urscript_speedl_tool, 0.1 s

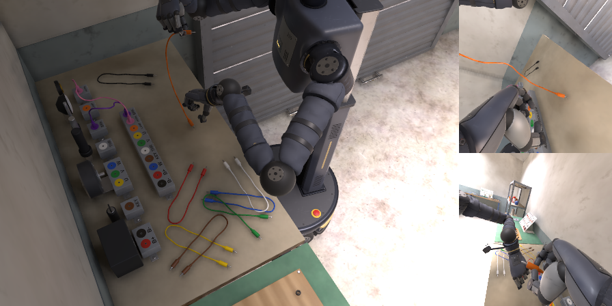R -139 834 1027, 34 87 -35, -9 -34 -94, 1, tips 19 34 106, 18 56 108, 7 45 62, -10 43 55, -22 42 50. L -118 1065 898, -36 91 -20, 54 3 -84, 16, tips 17 -25 107, 17 -69 108, 6 -44 74, -10 -40 66, -21 -39 60. Base. Camera 1214, 0 82 57, 100 0 0

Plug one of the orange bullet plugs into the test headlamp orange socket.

speedl(in_tool([-0.165, 0.054, 0.026, 0.00, 0.00, 0.00]), a=5) # right
rq_move(255) # right
set_thumb([0.000, 0.000, 0.000]) # right
set_index([-0.001, -0.009, -0.010]) # right
set_middle([0.000, 0.000, 0.000]) # right
set_ring([0.000, 0.000, 0.000]) # right
set_little([0.000, 0.000, 0.000]) # right
speedl(in_tool([0.044, -0.052, -0.005, -0.05, -0.04, 0.14]), a=5) # left
rq_move(212) # left
set_thumb([0.000, 0.000, 0.000]) # left
set_index([0.000, 0.000, 0.000]) # left
set_middle([0.000, 0.000, 0.000]) # left
set_ring([0.000, 0.000, 0.000]) # left
set_little([0.000, 0.000, 0.000]) # left
set_base([0.000, 0.000, 0.00])
